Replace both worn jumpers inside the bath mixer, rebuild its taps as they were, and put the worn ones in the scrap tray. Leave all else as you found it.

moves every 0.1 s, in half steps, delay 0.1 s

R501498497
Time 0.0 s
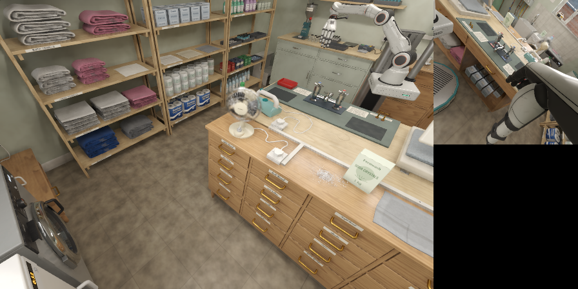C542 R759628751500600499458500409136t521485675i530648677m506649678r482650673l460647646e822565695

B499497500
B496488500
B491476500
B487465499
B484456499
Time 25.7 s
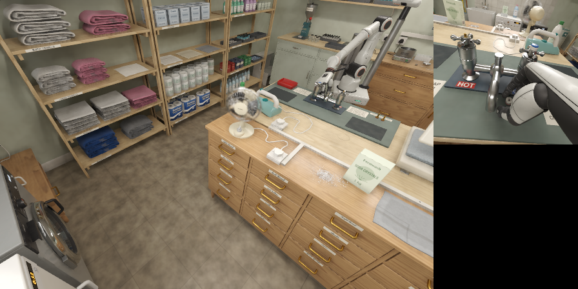C542 R726694619517591463414496450011t522544676i523591679m507561605r486557593l470556584e817574688

R495498504
R496498506m499501501
R496500506t499501500
R496500506
R495500504i501500500m499500500
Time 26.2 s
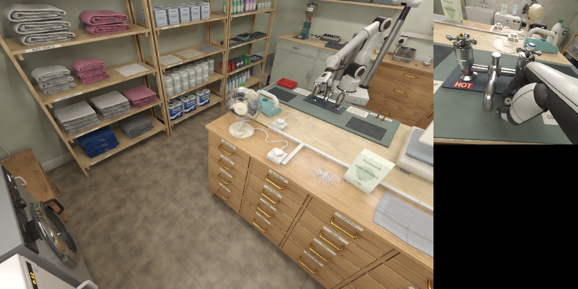C542 R724694621518591463413497450013t522542677i524590679m507562605r486557593l470556584e817574687

R493500505t500501499
R494500507i501500500m499500500
R494500507i501500500m499500500
R493498505m499500500
R495498504i501500500m499500500
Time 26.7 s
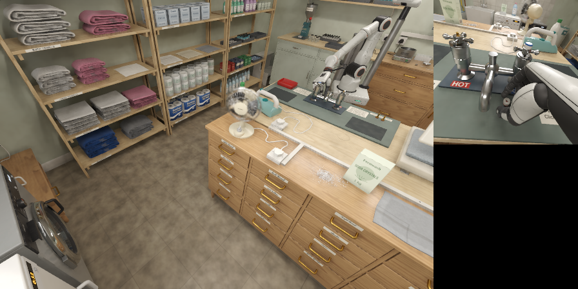C542 R723694622518591463413497450011t522543676i526590679m506562605r486557593l470556584e815574687

R496500506m499500500
R496500506m499500500
R495500504m499500500
Ri501500500m499500500
Rm499500500
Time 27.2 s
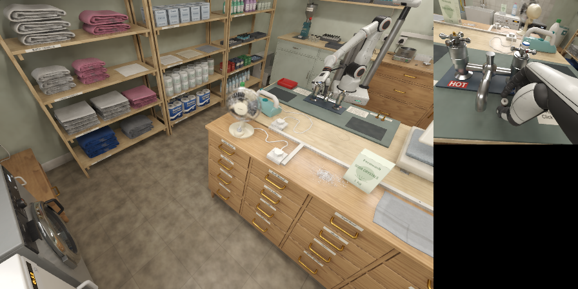C542 R721694624518591463413497450011t522543676i527589679m505562605r486557593l470556584e814574686

Rm499500500
Rm499500500
Ri500501500m499500500
R502498499i501501500m498500500
R502500499
R502500499
Ri500501500m499500500
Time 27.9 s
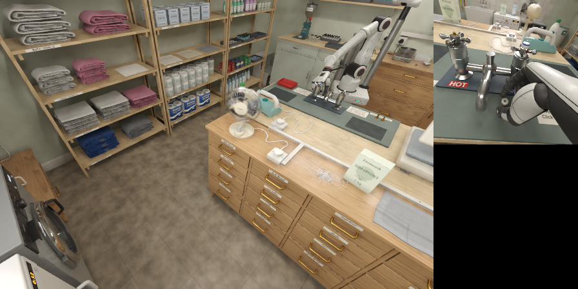C542 R722695623518591463413497450011t522543676i529589678m503562606r486557594l470556584e815574686

Ri501501500m498500500
hold
Ri501501500
R499500503
R499500507
R499500507
R499500507r499499500
R499500507
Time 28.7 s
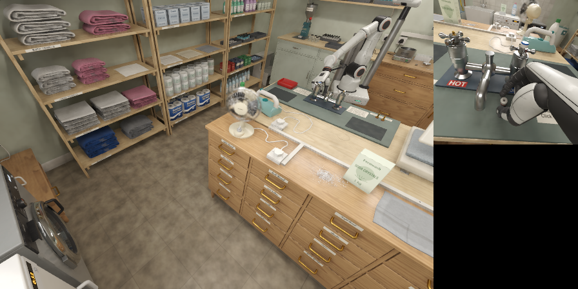C542 R722694624518591463413497450011t522543676i531589678m501562606r486558594l470556584e815574686

R500498506m499500500
hold
R500500500
hold
hold
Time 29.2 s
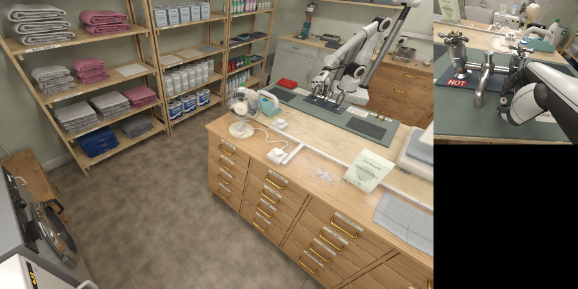C542 R721694626518591463413497450011t522543676i531589678m501562606r485557594l469556585e815574686

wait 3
Rt500503500i498501500
Rt500504500
hold
Rt500503500
Rt500503500
Rt499503500
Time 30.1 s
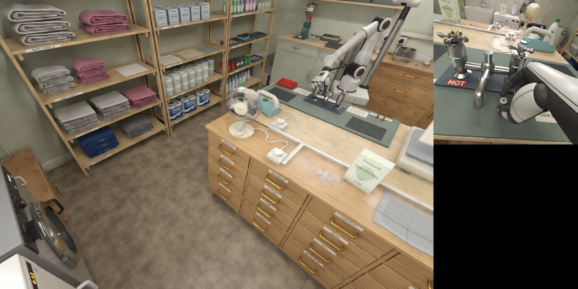C542 R721694625518591463413497450007t522547676i531590678m501562606r485557594l469556585e815574686

Rt500503500i499505500
Rt500503500
Rt500503500i499505500
Rt500503500i499505500
Rt499503501i498505500
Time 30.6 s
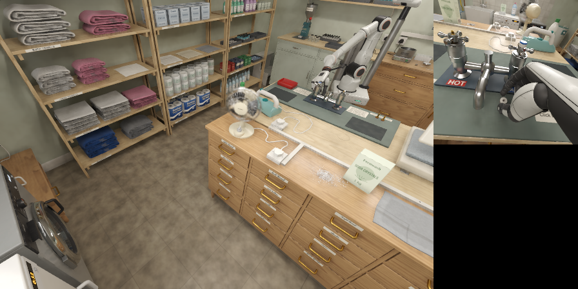C542 R721694625518591463413497450005t522552676i531594678m501562606r485557594l469556585e815574686

Rt499503500i498505500
Rt500504500i499505500
Rt500505500i499505500r499500500
Rt500504500i499505500
Rt500500499i499504500
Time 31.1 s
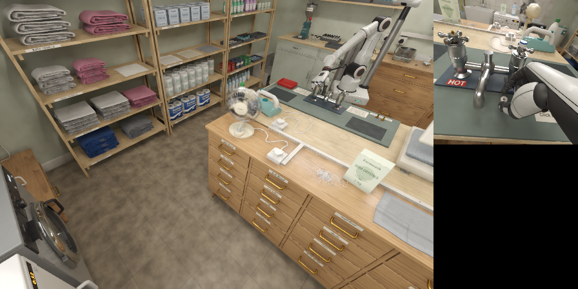C542 R721695626518591463413497450003t521557677i530601678m501562606r485557594l469556585e815574686

Rt501503498i500499499m500500498r500500498l501500498
Rt501505498i500496499m500499495r500500496l501501496
Rr500500496l502501496
Rt500503499m500499495r500501496l502501496
Ri498499500m502499495r500501496l501501497
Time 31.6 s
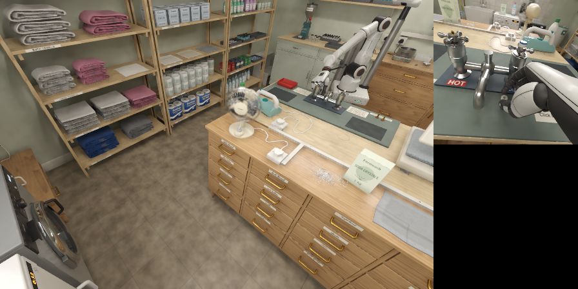C542 R721694625518591463413497450000t522563675i530599677m501561602r484557590l469557581e815574686

Rt500499500i497501500m503499495r500501496l500501497
Rt500497501i496503501m504500495r500501496l500501497
Ri497502501m503501497l501500497
Ri497501500m502502499r501502498
Rt500501500i498499500m502502499
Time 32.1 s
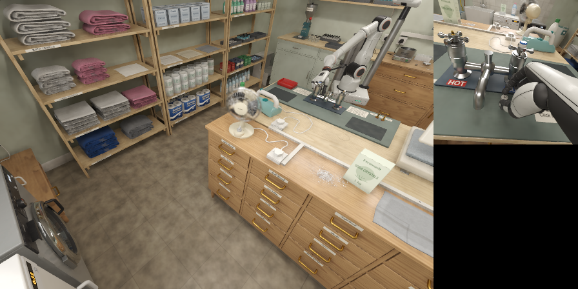C542 R721694625518591463413497450000t522561675i526601678m505561595r485558585l469558576e815574686

Ri498498499m502502499r500502499
Rr500501499
hold
R500500500i499499500m501500501l501500501
Rr500500501
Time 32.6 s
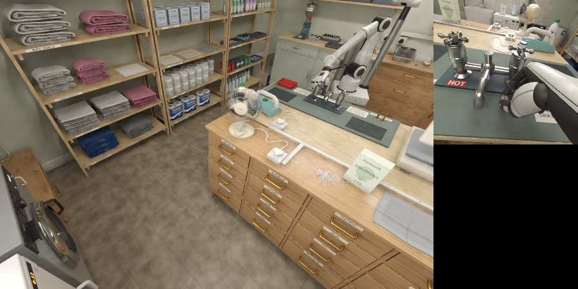C542 R721694625518591463413497450000t522562675i524599677m508563593r486560583l469558575e815574686

Ri499499500r500499501
Ri499499500m501500501
hold
Ri499499500
Rt500501499i499498500
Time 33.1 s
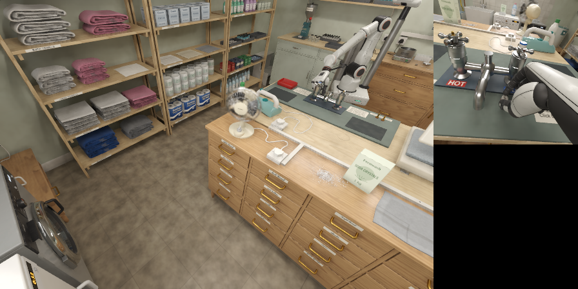C542 R721694625518591463413497450000t522562675i523599677m509563595r486559584l470558576e815574686

hold
Rt500501500
R500500500
hold
hold
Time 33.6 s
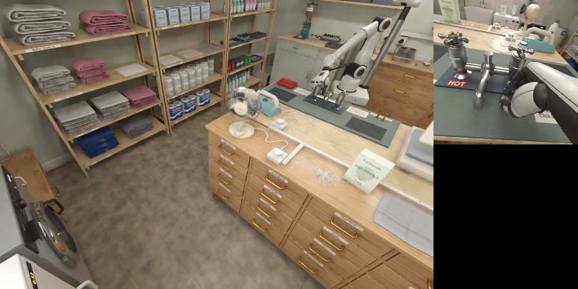C542 R721694625518591463413497450000t522562675i522599677m509563595r486559584l470558576e815574686

Ri500498500
hold
R503502501500502500500i500499500
R503502503t500499500i500501500
R506502504500502500500i500502500
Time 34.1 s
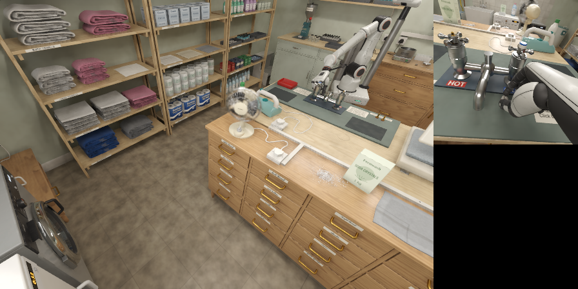C542 R721694625517591463413497451000t522562675i522599677m509563595r486559584l470558576e815574686

R506502504t500498500
R506500504
R506500504
R506500504
R508500503501500497500
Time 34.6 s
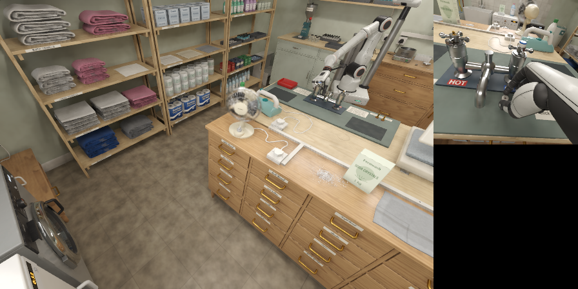C542 R723694626517591463413496452000t522561675i522601677m509563595r486559584l470558576e817574687

R508500503
R506500504
hold
R497500499502498499500
R494500496
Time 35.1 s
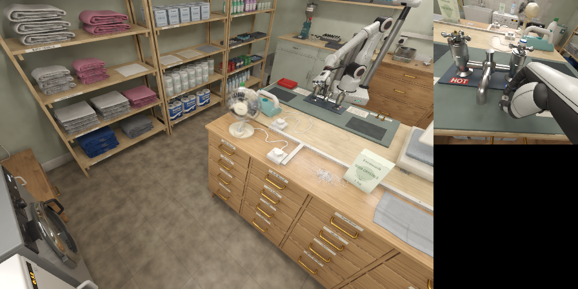C542 R724694627518591463413497452000t522561675i522601677m509563595r486559584l470558576e819574687

R494500496
Rt500494501m500499504r500500503l500499502
Rt500493501i500499500
Rt500491501i500498500m500499505l500499502
R500500500t499487500i499498500m500500505r500500503l500500502
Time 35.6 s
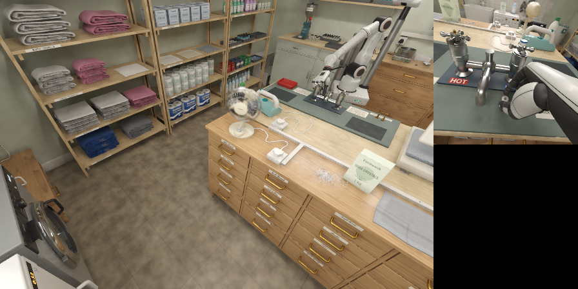C542 R723694626519591464413498451004t522556676i522601677m509562598r486559586l469557578e817574687

Rt499488500i499497500m500500505l500500504
R497500499i499497500r500500503l501500502
R495500498i500496501m499500503r500500503l501500502
R492500497i500496501l501500502
R492498497i500495500r500499502
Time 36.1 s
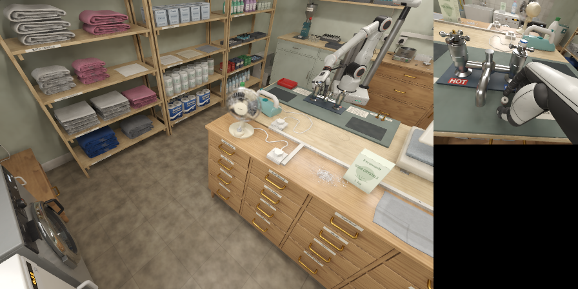C542 R723694626519591464413498451016t521542676i521597678m509562604r486559590l469557581e816574687

R493498499r500499502l500499502
R493500499t501499501
R492502497r500499501
R492500497l501500501
R500500500
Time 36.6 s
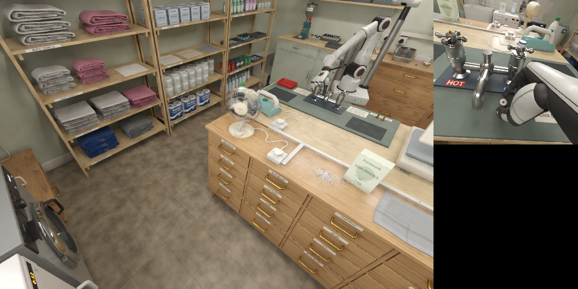C542 R720695625519591464413498451015t521541677i522593678m509561605r486558593l469556584e814573686

hold
hold
hold
Rt499499499i500499500
hold
Rt499500500i501500500
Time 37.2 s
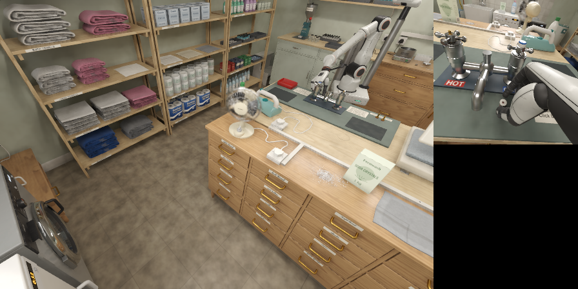C542 R720695625519591464413498451014t522542676i522593678m509561605r486557594l470556585e814573686

R500498500t500503500i501496500m499500500
hold
Rt500504500i500496500
Rt500503500i500495500
Rt500503500
Rt500503500i501495500
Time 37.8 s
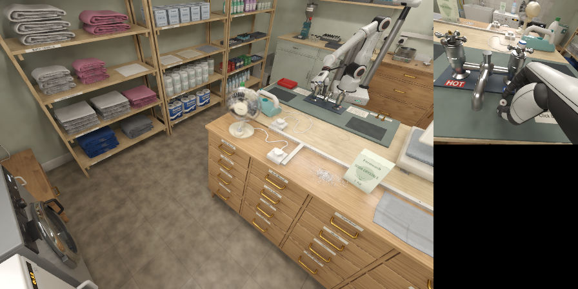C542 R720694625519591464413498451008t521545676i523588678m508561605r486557594l470556585e814574686

Rt500503500i501495500
Rt500499500i500499500
Rt500504499i500495498m500500499r500500499l500500499
Rt501509497i501491496m501500496r500500496l500500496
Rt501513496i501489496m501500495l501500496
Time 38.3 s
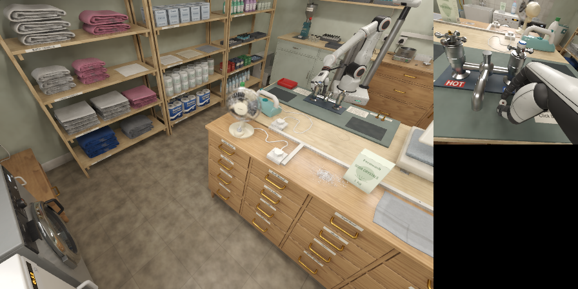C542 R720694625519591464413498451005t521546677i524584678m508561605r486557593l470556585e814573686

Ri500491497m501500495r500500496l501501496
Rm501500495r500500496l501501496
Ri501490497m500500496r500500496
Rt501510497m500500496r500501496l500501497
Rm500500496r499501496l500501497
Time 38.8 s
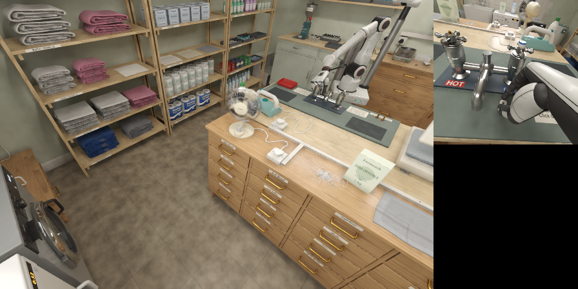C542 R720694625519591464413498451003t522549676i523583678m509562597r486557587l470557578e814573686

hold
Rm500500496r499501496l500501497
Rm500500496l500501497
R500498500t500509498i501491497m500501496
R501494502t500508498r500502498
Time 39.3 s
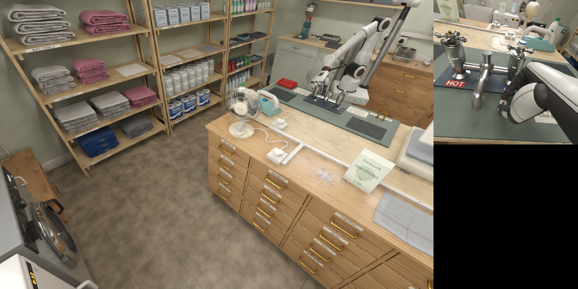C542 R720694625519591464413498451003t522549676i523583678m509562592r486558581l469559574e814574686

R497488503500502500500i501492498m500502498l500501499
R494484507i501493498r500502499
R483486516503502501500r500502499
R469488525505506502500i501492498
R460492534508508503500
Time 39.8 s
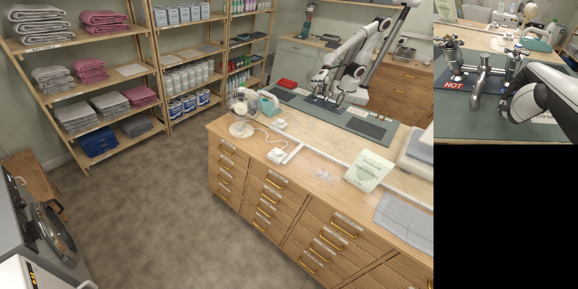C542 R718692627518592464412498452004t521548676i523583678m509564589r486561579l469560572e815574686

R455496538510510504500
R449498540510510504500
R448498536510510504500
R443498525511512506500
R438496512513514506500
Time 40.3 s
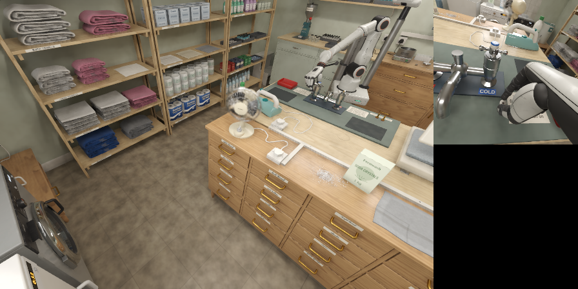C542 R705691638512595470408499460004t521548676i523583678m509564588r486561579l469560572e811573685

R437496504513514506500
R436496502516516507500
R438498501516514507500
R438496501514514507500
R444498499513514506500
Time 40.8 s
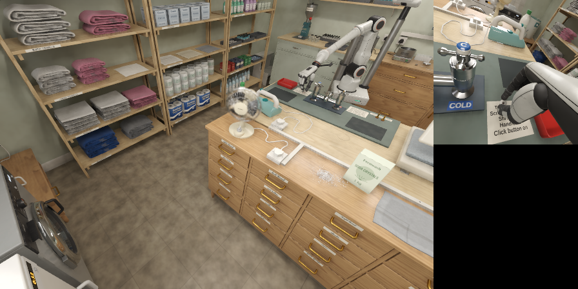C542 R687690641505598482404500472004t521548676i523583678m509564588r486561579l469560572e801574683

R447496498513512506500
R455498495515510505500
R464498491515510505500
R471498486515508505500
R472498483519508503500
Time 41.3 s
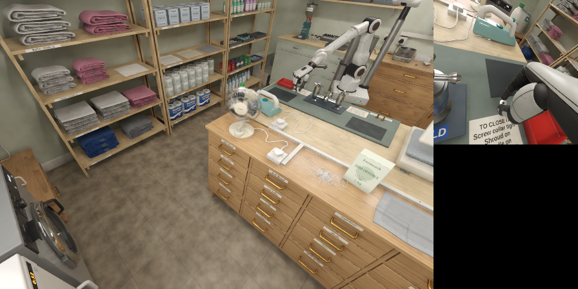C542 R674690641501600494402500483004t521548676i523583678m509564588r486561579l468560572e792575680

R469498478523508504500
R465498473526510505500
R460498471529512503500
R455500469532512504500
R455500469532512504500
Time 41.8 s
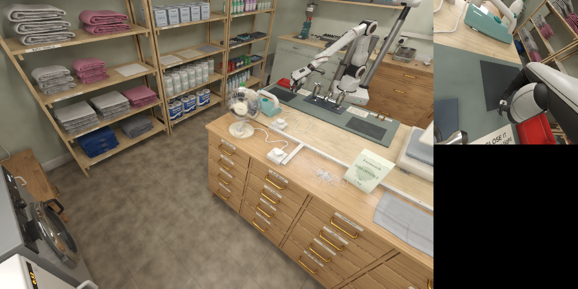C542 R664690636499599515400501492004t521548676i523583678m509564588r486561579l468560572e781579672

R458502470533512502500
R468502474535508501500
R485506480535504501500
R497506486535502501500
R500506489537500500500
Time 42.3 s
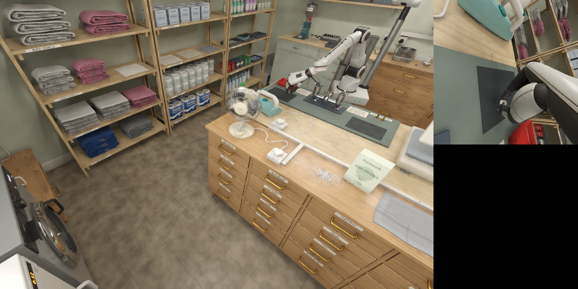C542 R654691631501590545400500501004t521548676i523583678m509564588r486561579l468560572e767589658

R501508491537500500500
R501508493535500501500
R503508492536500498500
R501510493536500498500
R502510495530500499500
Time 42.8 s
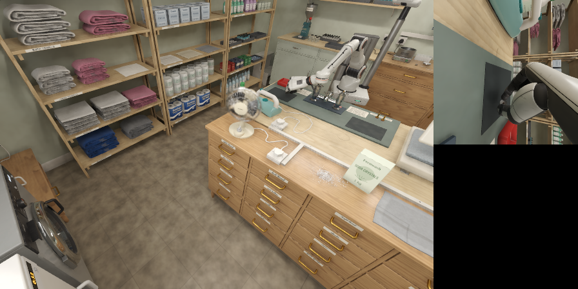C542 R653692629501570571400500501004t521548676i523583678m509564588r486561579l468560572e760600645

R503506497523500499500
R502502499515500500500
hold
R503500501
hold
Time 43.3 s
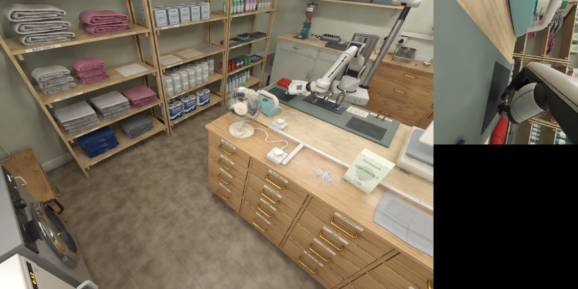C542 R653693629501556583400500502004t521548676i523583678m509564588r486561579l468560572e756607639

hold
hold
hold
R503496501
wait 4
R503500501
R503504501
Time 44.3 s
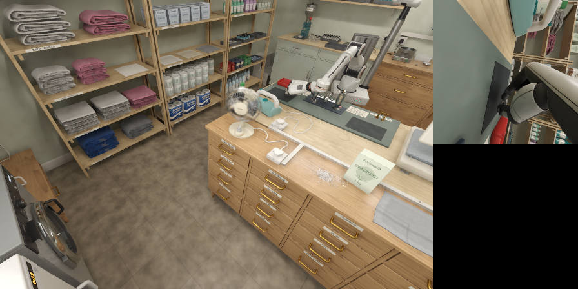C542 R653693629501556583400500502004t521548676i523583678m509564588r486561579l468560572e757607639

R501504502
R501504502
R503504501
R503504501
R503504501
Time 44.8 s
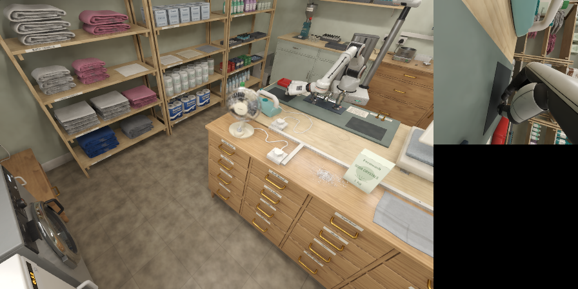C542 R653694629501556583400500502004t521548676i523583678m509564588r486561579l468560572e756608639

R501504502
R501504502
R503502501
R503502501
R503502501
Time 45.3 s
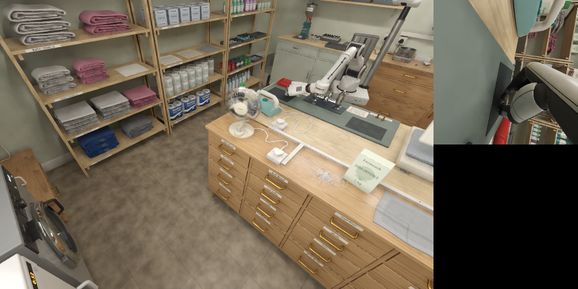C542 R653696629501556583400500502004t521548676i523583678m509564588r486561579l468560572e756608639

R501502502
R503498501
hold
Rt499508498
R501498502
